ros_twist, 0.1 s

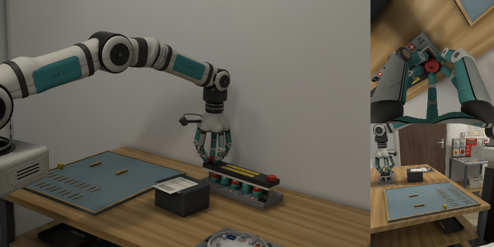R 739 -283 97, 0 0 -100, 96 -29 0, 36, tips 0 -26 146, 25 -8 147, 16 21 147, -15 21 147, -25 -8 147. Base. Camera -803 -938 644, 87 43 -26, 45 -89 4

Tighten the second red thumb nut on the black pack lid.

twist: {linear: {x: 0.004, y: -0.004, z: 0.008}, angular: {x: 0.01, y: 0.00, z: 2.01}}
gripper: {position: 0.036}
thumb: {thumb_x: 0.000, thumb_y: 0.000, thumb_z: 0.000}
index: {index_x: 0.000, index_y: 0.000, index_z: 0.000}
middle: {middle_x: 0.000, middle_y: 0.000, middle_z: 0.000}
ring: {ring_x: 0.000, ring_y: 0.000, ring_z: 0.000}
little: {little_x: 0.000, little_y: 0.000, little_z: 0.000}
cmd_vel: {linear: {x: 0.000, y: 0.000}, angular: {z: 0.00}}
